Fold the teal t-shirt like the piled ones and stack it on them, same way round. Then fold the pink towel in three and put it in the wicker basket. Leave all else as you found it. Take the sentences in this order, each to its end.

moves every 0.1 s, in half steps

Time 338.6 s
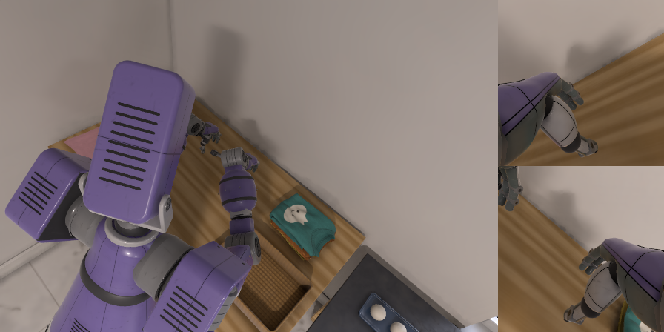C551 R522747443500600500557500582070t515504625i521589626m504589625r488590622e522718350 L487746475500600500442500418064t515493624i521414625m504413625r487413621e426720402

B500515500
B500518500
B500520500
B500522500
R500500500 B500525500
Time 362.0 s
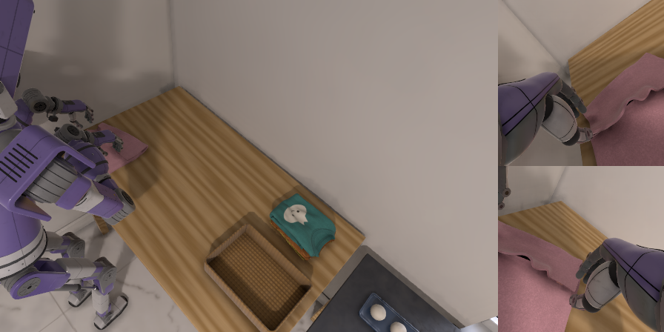C551 R389754462509599510563486576027t515526624i521568625m504568625r488568622e419734387 L355754496509599510436513424026t515474625i521433625m504432626r488432622e283730425

R484506484497496503500t500501500i501500500m500499500 L521500520t500495499i500502500r500504500
R482508483496496501500t500503500i500498500m500498500 L522500522497500503500t501489497i500506499m500503499r500507500
R481510481496494501500t500495501i500500501m500500501 L522500522495500504500t500496500i500505500m500505500r500504500
R481512481497494503500 L522500522495500504500i500505500m500505500r500505500
R481514481495494504500m500501500 L522500522495500504500t499500501i500504500m500505500r500505500
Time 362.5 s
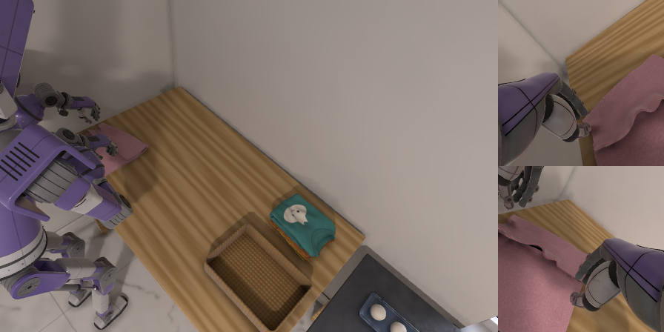C551 R384757457507599508560490580024t515528624i521567625m504567626r488568622e418735384 L361754502505600506436508424013t515466624i521439625m504438626r488438622e290731434

R481516481495494504500 L522502522495500504500t500499500i500501500m500501500
R479518481497494503500 L522510522497500503500t501489496i500506498m500503498
R482518483497492503500 L521522520497502503500t500498500i500502500m500502500
R484520482495492504500 L521530519497500503500t500496499i500502500m500502500
R484522484495494504500e504502492 L517534513497500503500t501488496i499507498m500504499
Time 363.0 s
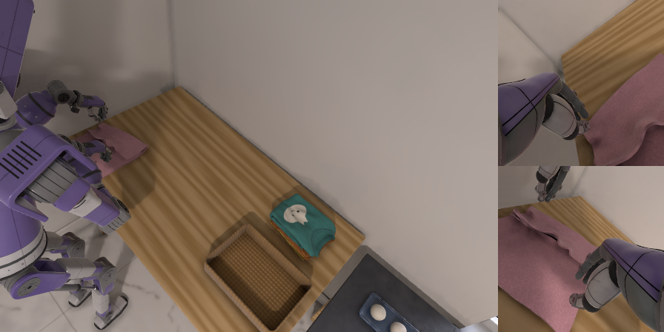C551 R379762452503600504555495584026t515527624i521567626m504568625r488568622e417737380 L367758508502600501435502424003t515461623i521444625m504442625r488442622e297731441

R486524488497494503500 L511534509499500503500t500502501i500500501m500501500
R489522491497494503500 L504530505499500503500t500499500i500502500m500501500
R491524490 L500528500t500506502i500498500m500499501
R491524492498496501500 L499528498i500498500
R491522492497496503500 L499528498
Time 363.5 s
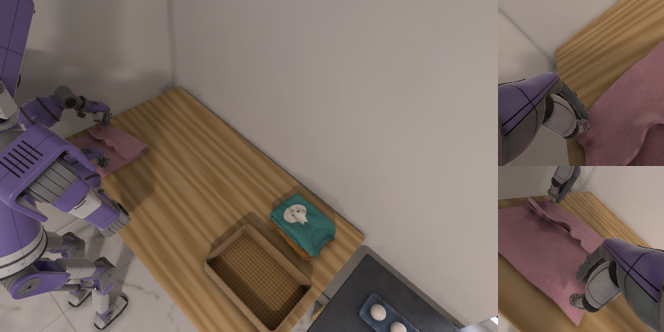C551 R376768449501600501551498586026t515527624i521567626m504568625r488568622e418737377 L368767509500600500435500424002t515461624i521444625m504443625r488443622e299732440

R494518494497496503500 L500522500
R497512497 L500514500
hold
hold
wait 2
R500502500
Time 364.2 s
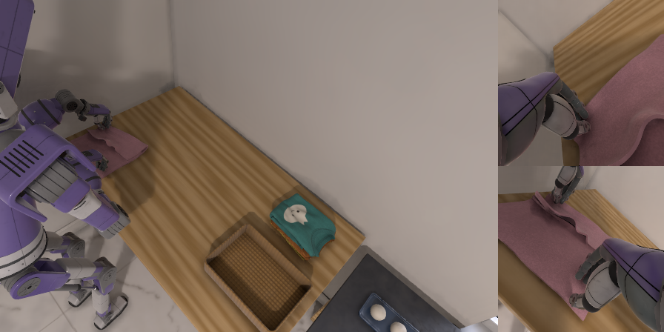C551 R375771448500600500549500587026t515527624i521567626m504568625r488568622e418737376 L368770509500600500435500424004t515462624i521443625m504443625r488443622e299733440

L500502500
R500504500
L500502500
R500502500 L500502500
R500502500 L500504500
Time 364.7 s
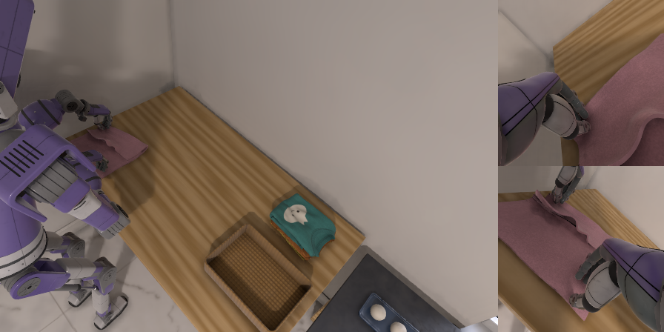C551 R375771448500600500549500587026t515527624i521567626m504568625r488568622e418737376 L368771509500600500435500424004t515462624i521443625m504443625r488443622e299733439

R500504500
R500504500
R500504500
R500504500 L500502500t500501500
hold
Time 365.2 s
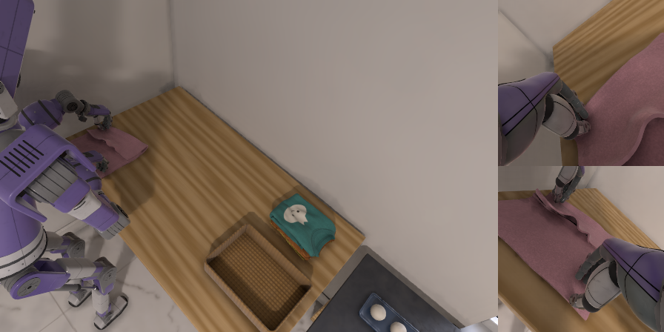C551 R375772448500600500549500587026t515527624i521567626m504568625r488568622e418737376 L368771509500600500435500424004t515463624i521443625m504444625r488443622e299733439

R500502500 Lt499501501
Lm499499501
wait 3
Ri500501500 Lt501500499
hold
R500502500 Lm501499500
L501502502
R500504500
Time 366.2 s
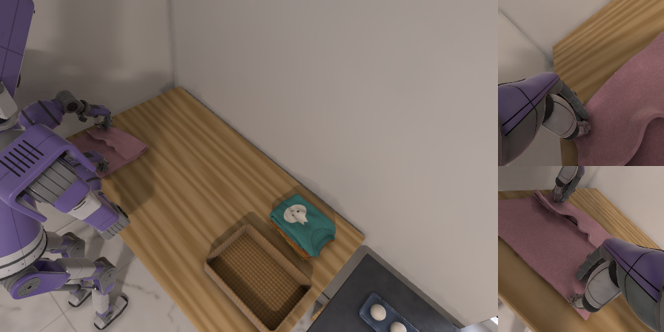C551 R375773448500600500549500587026t515526624i521567625m504568625r488568622e418738376 L368771509500600500435500424005t515463624i521443625m504443625r488443622e299733439

hold
L500502500
Rt499500500
hold
L500502500
Lt500499500m499500500r500503500
R500504500 Lt500495498i500503499m500502499r500506500
L505502503t501492498i500505499m500503499
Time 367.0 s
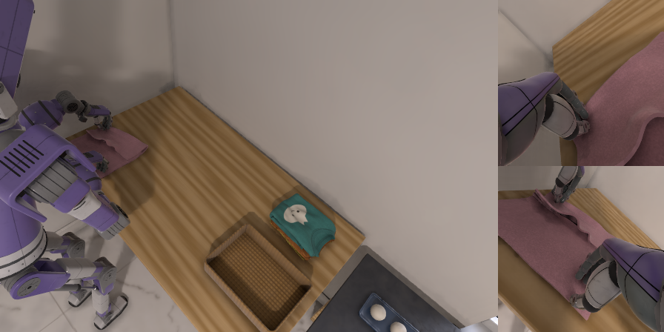C551 R375773448500600500549500587026t515526624i521567625m504567625r488568622e418738375 L368772509500600500435500424001t515460623i521445625m504444625r488447622e299733439

R500502500i500501500 L509502508
Rt500499501 L512500511i500502499
Rm501500501 L513500513t500498499r500501500
L511502513t499500500i500501500
L512502511t500502501i500500501m500499501
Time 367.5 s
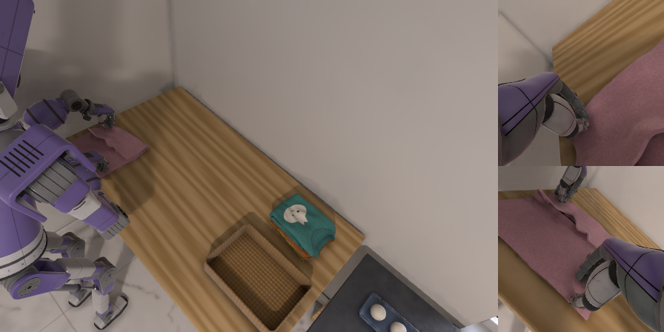C551 R375773448500600500549500587026t515527625i521567625m505567626r488568622e417738376 L371772512500600500435500424000t515458623i521446625m504447624r488449622e303733442

Rt500499500 L512502511t500502501i500499500
L512502511t500502501i500499500r500501500
Rm499500500 L512500511
L512502511
Rt500499499 L513502513
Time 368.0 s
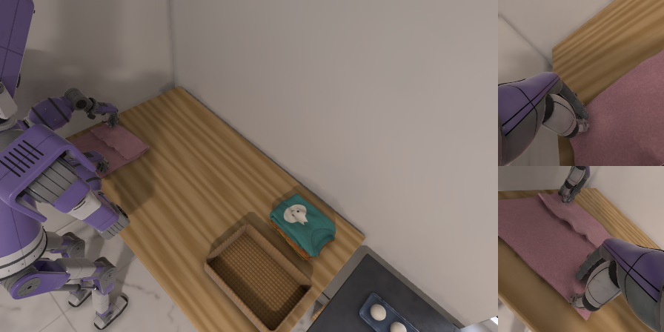C551 R375773448500600500549500587026t515526625i521567625m504567625r488568622e417738376 L374772515500600500435500424000t515460624i521447624m504447624r488450622e306732444

L512502511t500502501
Rm500501500 L510502512
L510500512
L513502513t500501500r500501500
Rt500501500i500499500m500499500r500497500 L513502513
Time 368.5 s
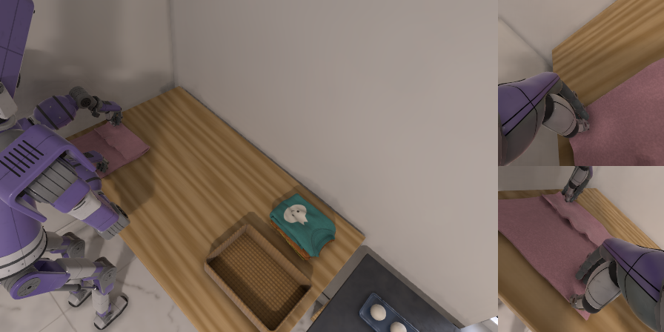C551 R375773448500600500549500587026t515526624i521567625m504567625r488568622e417738376 L378772518500600500435500424000t515460624i521447624m504447624r488450622e310732447

Rt500505499i500497499m500498499r500494500 L512502511
Rt501510498i500495499m500497499 L512502511
Ri500495499 L512500511
Rt500505499m500498500 L513502513
Rt500500501r500498500
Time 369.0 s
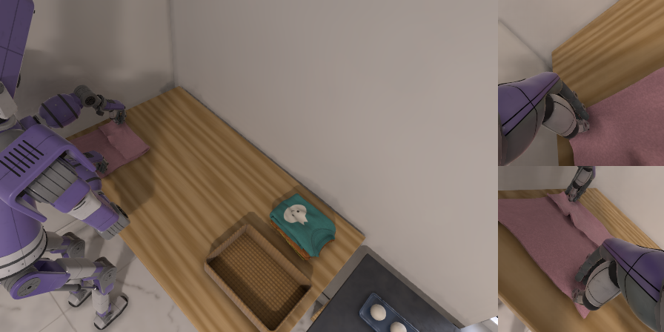C551 R375773448500600500549500587013t516535622i521563624m504564624r488562622e418738375 L381772521500600500435500424000t515461624i521447624m504447624r488451622e313731449

Rt500497501i500500501
Rt500496501r500498500
Rm500499501r500498500
L501502502
Rt499498501
Rr500499500 L500498500
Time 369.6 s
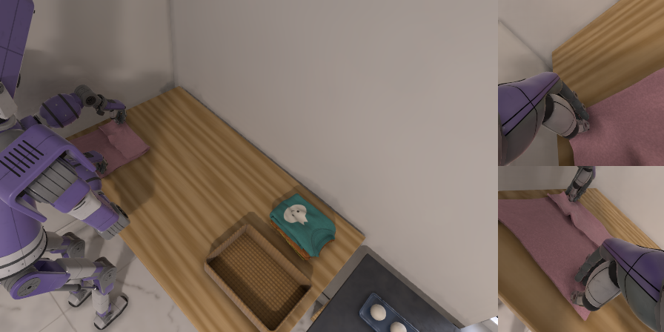C551 R375773448500600500549500587017t516531624i521562625m504564625r488559622e418738375 L381772521500600500435500424000t515461624i521447624m504447624r488451622e314731450

Rm500499500 L499486498
Rr500499500 L498472501
Rm500499500 L496464501i500499501
L496464499t500502501i500497501m500497501r500492500
L496470495t500502500
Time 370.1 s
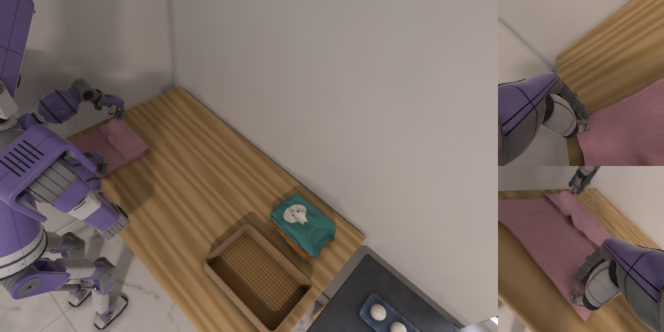C551 R375773448500600500549500587017t515531624i521562625m504563625r488558622e418738376 L380764521500600500435500424003t515462625i521444626m504444625r488447621e313730451

L496474495m500498500
L491480492
L486484488t500503500i500498500m500498500r500497500
L479486480i500497500m500497500r500497500
L472486473
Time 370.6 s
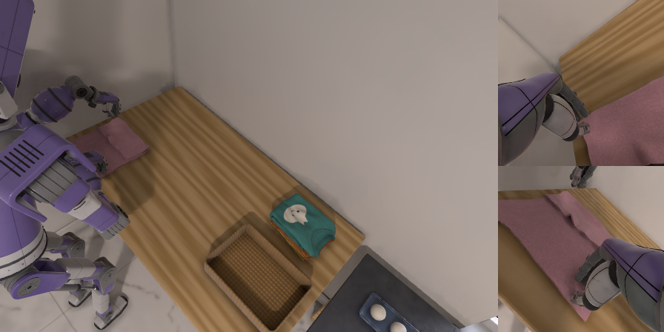C551 R375773448500600500549500587017t515531624i521562625m504563625r488558622e418738376 L376759517500600500435500424009t515465624i521441626m504441625r488441622e309730450

L466490465i500499500
L462492460t500503500i500498500m500498500r500497500
L459492457t500504500i500497500m500497500r500496500
L458494455m500497500
L459496457
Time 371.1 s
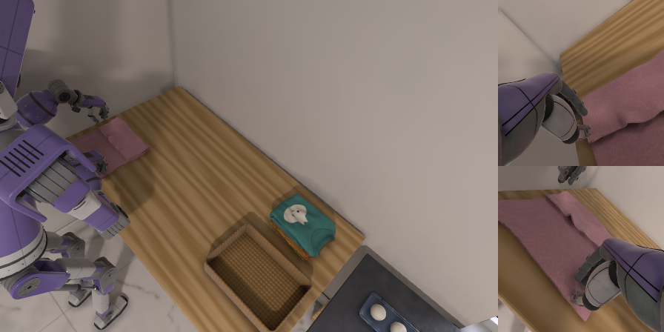C551 R375773448500600500549500587017t515531624i521562625m504563625r488558622e418738376 L365757506500600500435500424017t514469624i521437626m504437625r488436622e297731442

L459500458500498500500
L463502464
L468506464498498501500t500503500i500497500m500497500r500498500
L468508466498498501500t500505500i500495500m500496500r500496500
L469510470500498500500i500496500
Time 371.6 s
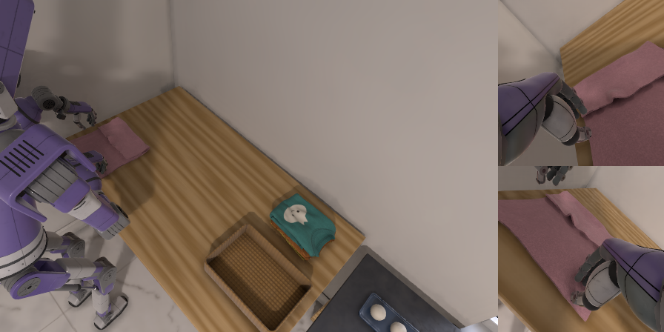C551 R375773448500600500549500587017t515531624i521562625m504563625r488558622e418738376 L356758496500600500437500423022t514472624i521435626m504434625r488434622e286730431

L472512471500498500500
L472516471500496500500
L475516474
L475516474
L478516476500498500500
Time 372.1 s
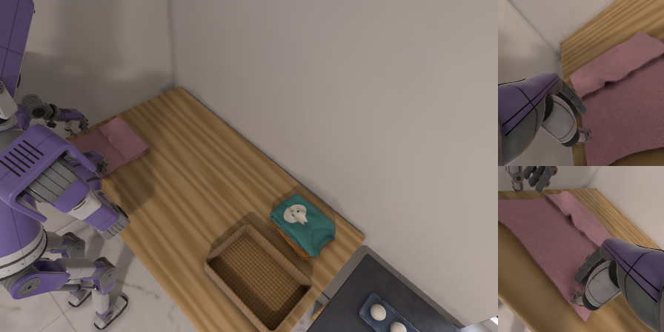C551 R375773448500600500549500587017t515531624i521562625m504563625r488558622e418738376 L348762488501600501438501421026t514474624i521433626m504433625r488432622e279728421

L478518478
L479518480
L482516483498498501500
L490508488
hold
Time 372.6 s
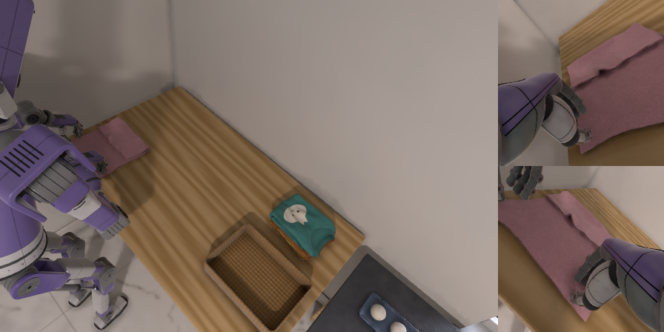C551 R375773448500600500549500587017t515531624i521562625m504563625r488558622e418738376 L344765484501600500440500420026t514474624i521433626m504433625r488432622e276726414

hold
hold
L500506500
L497512499
L497516497
L497518497501500502500
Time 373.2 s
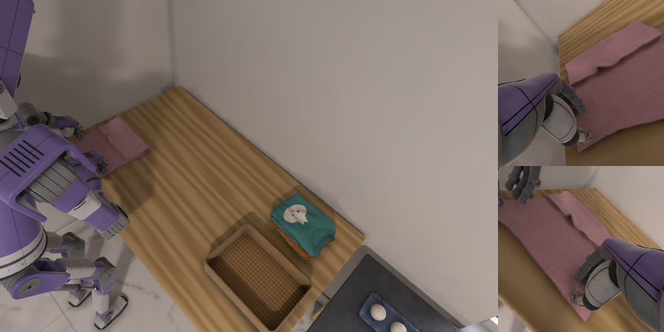C551 R375773448500600500549500587017t515531624i521562625m504563625r488558622e418738376 L344768483500600500440500420026t514474624i521433626m504433625r488432622e276726413

L497520497
L497518497
L497516497
L497514497
hold
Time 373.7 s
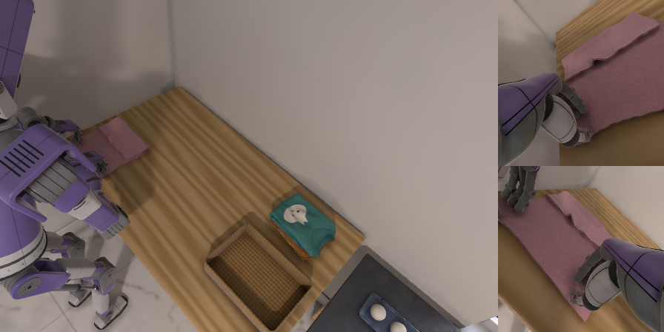C551 R375773448500600500549500587017t515531624i521562625m504563625r488558622e418738376 L343772483500600500440500420026t514474624i521433626m504433625r488432622e276727411

hold
hold
L500502500
R500504500 L500504500
R500506500 L500506500
L500506500
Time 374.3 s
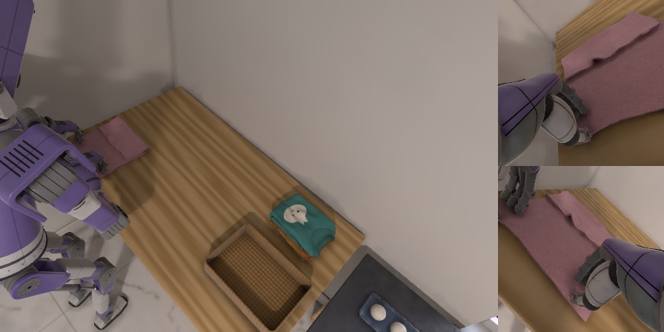C551 R375773449500600500549500587017t515531624i521562625m504563625r488558622e418737376 L343773483500600500440500420026t514474624i521433626m504433625r488432622e276727410

Lt501500500m500499500
R499506498 L500506500
hold
Lt501500501m500499501
R500506500 Li500501500r500504500
R503508501t500498500i500502500m500501500r500503500 L501506502t501490498i500506499m500502500r500506500
R503506501t500500501i500501500r500506500 L503506503t502477493i499513496m500506498r500506500
R503506501 Lt504468487i499519494m500509497r500504500
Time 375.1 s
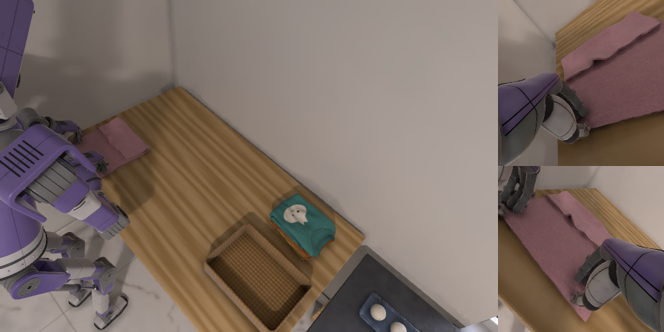C551 R375773449500600500549500587017t515530624i521562625m504562624r488562622e418738375 L343773483500600500440500420005t516459621i521441623m504438624r488438622e276727411

R503506503i500502501r500499500 L501504504500500500500t503473488i499517494m500509497r500503500
R503506503t501512497i500495499m500497500r500495500 L502504506i500515494r500503500
R503506503t502525491i500488496m500493498r500495500 L502506506t503479490i500516494m500505499r500503500
R503506503t504534483i499481492m501490496r500497500 L501506504t503478489i499517494m500505499r500503500
R503506503t503527486m501491497r500498500 L503506503i498518494m501506499r500503500
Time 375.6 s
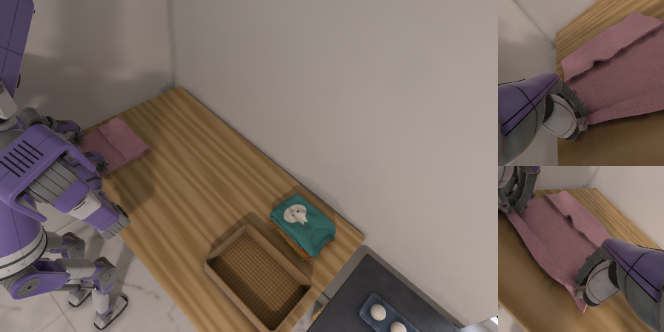C551 R375773449500600500549500587001t516542621i520557623m504559624r488557622e418737376 L344773484500600501440500420000t516457621i521442624m504444623r488443622e277727411

L504506505t503477488i498519493m501506498
R501506504i500484494m500492497r500499500 L502506506t503476488i499520492m500506498r500503500
Rt503525487m500491497r500498500 L502506506t503475488m500506498
Ri500483494 Lt504474487m500507498r500502500
R503506501t503526487i500482493m500491497r500498500 Li498521491m501507497r500502500
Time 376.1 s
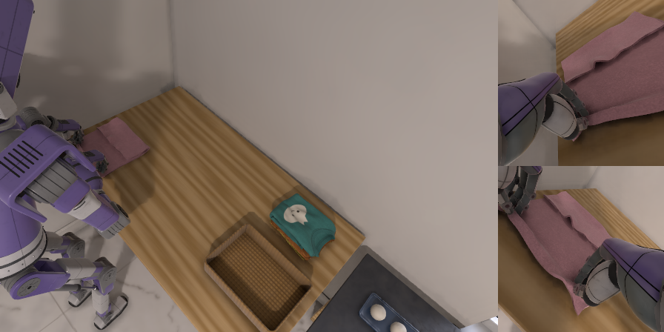C551 R376773450500600500549500587000t516542622i520557624m504557624r488555622e418737376 L345773485500600500440500420000t517457621i522442625m504445624r488447622e278728413

Rt503527486r500498500 Lt503474486m501508497
Ri500482492m501490496 L501506502
Rt503528485i499481492m501490496r500498500 L501504502t502474486r500501500
Lm500508496
Lt502473486
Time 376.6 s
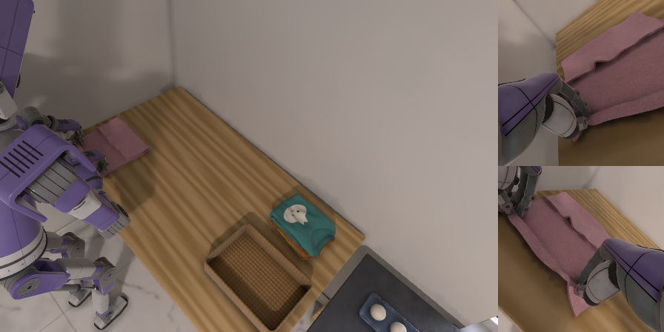C551 R376773450500600501549500587000t515542622i516556624m504556624r488552622e418737376 L345773485500600500440500420000t517456621i526444625m505445624r488449622e278728413

hold
Lr500501500
Li494520491
R502502499 L501500502
R502492499 L501492502
R503484501498500501500 L499486504499500503500i498522490
R506480504i503481492 L501480504m500508497
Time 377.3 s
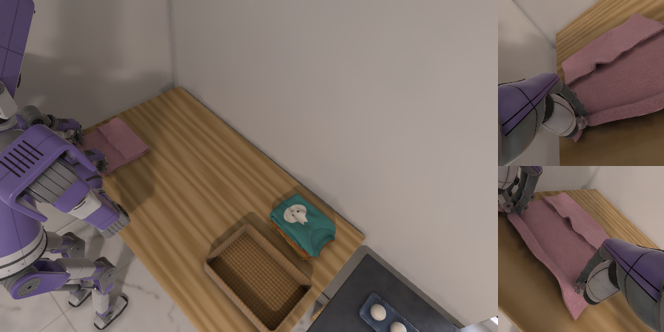C551 R376771450500600500549501587000t515547620i517555624m504552623r488552622e418737377 L345771485499600500440499420000t515455621i521443626m504445624r488449622e278728414

R506476504498500501500i503481492r500499500 L505478503i498523490
R504476505t504523488m500494498 L505480503498500501500m501509496
R499508498500500500500t500494505i504497501m500500503r500495500 L497506499500500500500t504473485r500501500
Rt499493505i500496501m500500503r500499500 Lm501509496
Rt499495503i499494500
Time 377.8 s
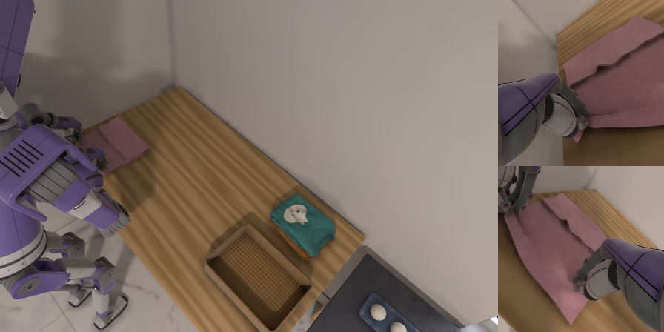C551 R377770450499600499549501587000t516544624i522556627m504551625r487549622e418737377 L345770485499600500440499420000t516456622i522444626m504446624r488450622e277728414

Rt500512495i499489495m500496498
Rt501519492i499486494m500494497r500501500 Lt504472485
Rt503529485i498482491m501492495
Rt505531482i498479490m501491495r500501500 Li497523490
R497502499t503517491i497489494m500500498r500506500 Lm501510495r500501500
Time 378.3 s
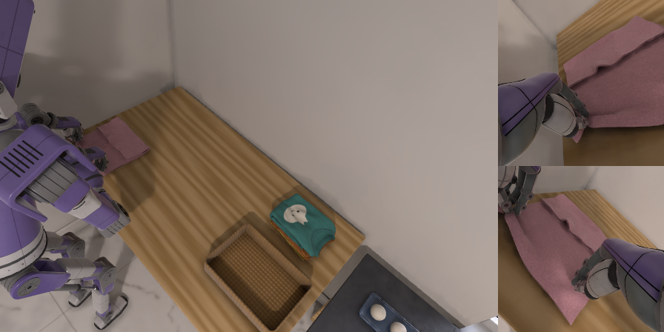C551 R377769450499600499549501587000t515549622i523553626m505549624r488551622e418737377 L345769485499600500440499420000t515455622i522443626m504446625r488450622e277728414

R495502497502500499500t501490501i499506500m499511501r500514501 Lt504472484i497524489
R495504497t501477503i500516500m500517502r500516500 Lt505471484
R495504497t500475503i500515500m500519502r500510499
R497506499i500512500m500512500r500509499
R500506500t500492500 Lm501510495
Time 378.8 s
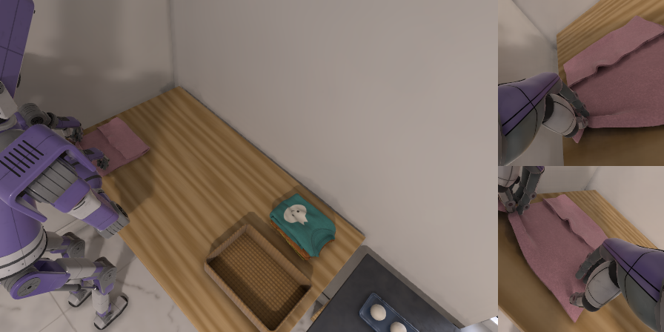C551 R375770450500600500549500587030t515525625i521570626m504570626r487568621e417737376 L345770485499600500440499420000t515456622i522444626m504446625r488451622e277728414

R500508500
R500510500
R500508500
R500506500
R500504500
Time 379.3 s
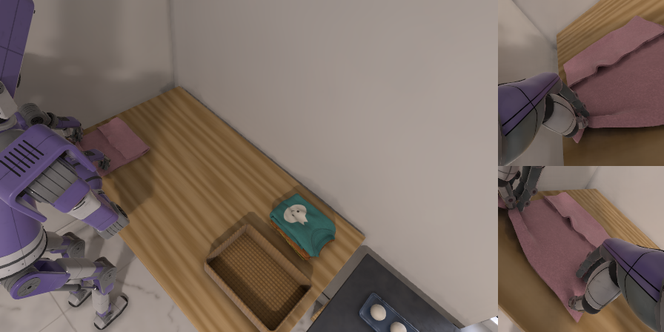C551 R375772450500600500549500587034t515522624i521572626m504571625r487572621e417738376 L345770485499600500440499420000t516456622i523444626m504446625r488451622e277728414

hold
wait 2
R500504500
R500506500
R499506498
R499508498
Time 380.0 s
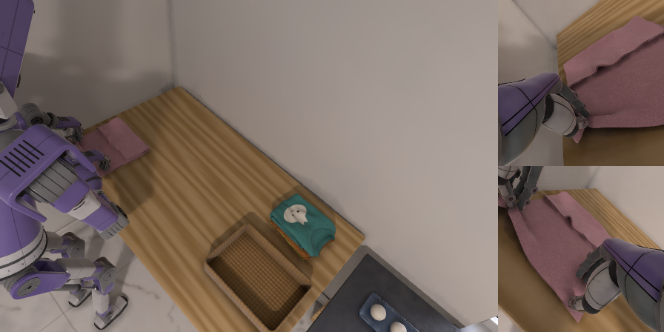C551 R375773450500600500549500587034t515522624i521571626m504571625r487572621e417738376 L345770485499600500440499420000t516456622i523444626m504446625r488451622e277728414

hold
R499506498499500498500
Ri499500500m501501501
R502506499t500502500i500497500m500498501r500497500
R503506501t500508499i500495499m500499500r500494500
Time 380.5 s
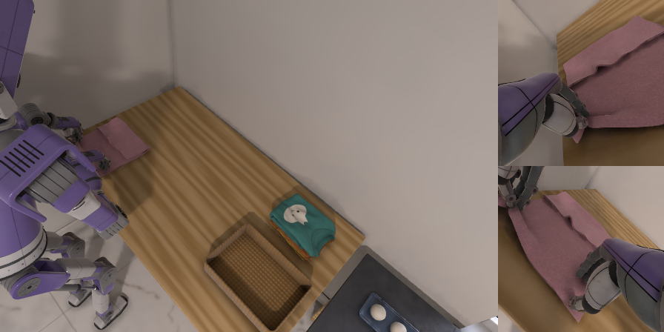C551 R375773450500600501549499587033t515523624i521571626m504571625r487572621e417738376 L345770485499600500440499420000t516456622i523444626m504446625r488451622e277728414

R503506503t501517496i500490498m500496499r500494500
R503506503t503528491i499485496m500493498r500495500
R503506503t503530488i499483495m500490497r500497500
R503506503t502522490i499486495m500491497r500497500
R503504503i500486495m500493498r500496500
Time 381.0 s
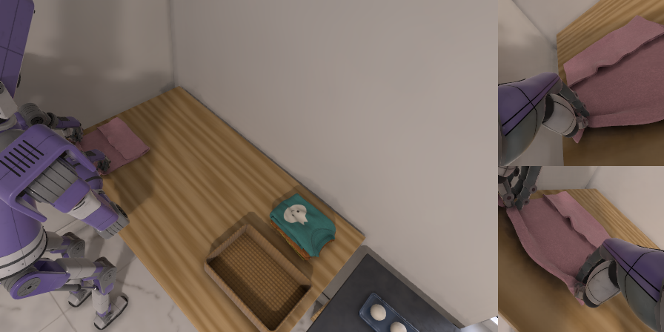C551 R376774451500600500549499587002t517544619i520560623m504562623r488564621e417738376 L345770485499600500440499420000t516456622i523444626m504446625r488451622e277728414

R504504505t502519491i500485495m500494498r500496500
R504506505i500484495m501493499r500496500
R504506505t502521490i499484494m501493498
R504506505t502522489i499483494m501493498r500497500
R504508505i500482493m500493497
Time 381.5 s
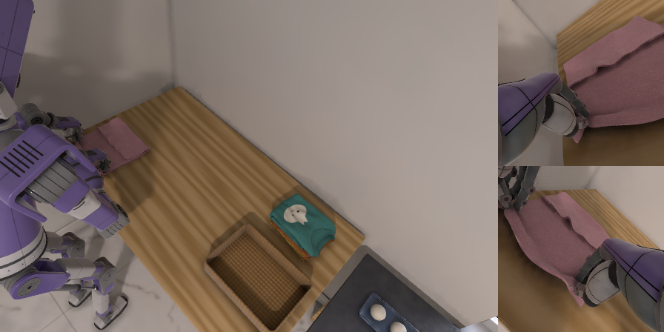C551 R377773452500600501549499587000t517544620i520559624m504559623r488558621e417737377 L345770485499600500440499420000t516456622i523444626m504446625r488451622e277728414

R504508505t503523488i500482493m500492497r500498500
R504506505i499482493
R504506505r500499500
Rt503524488i500481492m500492497r500499500
Rr500499500
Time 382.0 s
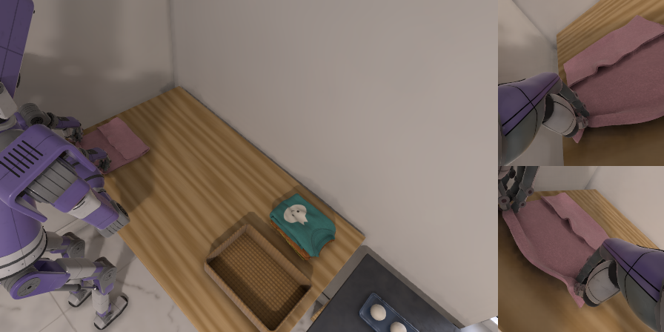C551 R377773453500600501549499587000t516544621i520559625m504558624r488556621e417737377 L345770485499600500440499420000t516456622i523444626m504446625r488451622e277728414

Rr500499500
Rt503525487i500480492m501492497r500499500
hold
Rr500499500
Rm500491496r500499500
Rt501526486r500499500
R500506500 L501498502
R503496501498498501500i496480491 L503490503
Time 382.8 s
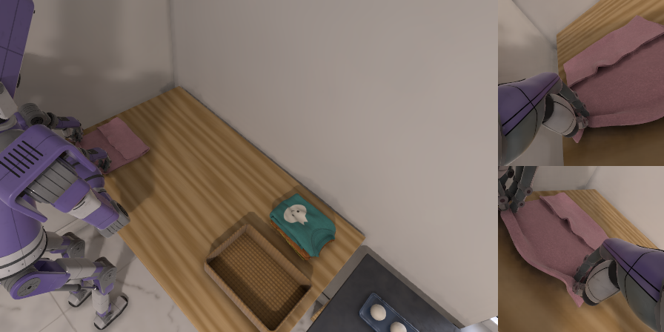C551 R377773453500600501549499587000t518544621i524558625m504558624r488554621e417737377 L345769485499600500440499420000t516456622i523444626m504446625r488451622e278728414

R503488503 L506482504498500501500
R506480504499500503500m501491496r500499500 L506480504
R505476503497500503500i503478491 L506480506498500501500
R506476504 L506480506
R506478506498500501500 L507480508499500503500
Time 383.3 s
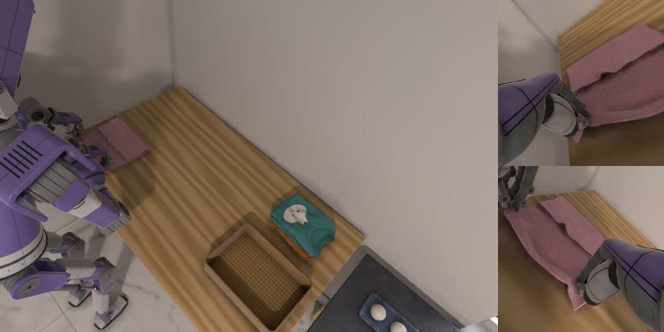C551 R379768454499600499548502587000t515544621i516559625m504557624r488553621e418737379 L347764486498600498440498420000t516456622i523444626m504446625r488451622e278728418

R507478508498500501500t505526486 L509480510497500503500
R507476508499500503500 L509480510
R509476510497500503500 L512480511495500504500
R510476512495500504500 L513480515493500504500
R513476513495500504500 L516478518494500506500
